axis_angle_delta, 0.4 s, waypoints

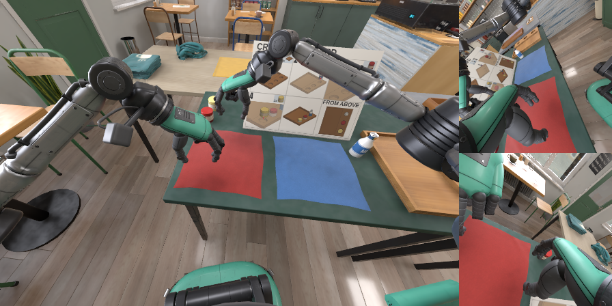R 575 -93 124, 0 0 -100, 48 88 0, 58, tips 15 11 124, 24 83 126, 6 83 125, -10 40 66, -22 40 60. L 415 16 115, 0 0 -100, -2 100 0, 58, tips 15 -11 124, 24 -83 126, 6 -84 125, -10 -40 66, -21 -39 60. Base. Camera 171 -13 421, 62 -12 -77, -15 -99 3

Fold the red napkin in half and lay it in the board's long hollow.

right position: 1.7 0.6 -3.2; rotation: -0.01 -0.01 1.00 12.3; gripper: 5.8; thumb: 0.0 -0.2 0.0; index: 0.0 0.1 0.0; middle: 0.0 0.2 0.0; ring: 0.0 0.0 -0.1; little: 0.0 0.0 0.0
left position: -1.6 -4.7 -3.0; rotation: 0.00 0.01 -1.00 18.0; thumb: 0.0 0.2 0.0; index: 0.0 -0.2 0.0; middle: 0.0 -0.1 0.0; ring: -0.1 0.0 0.0; little: 0.1 0.0 0.0
base: 0.0 0.0 0.0
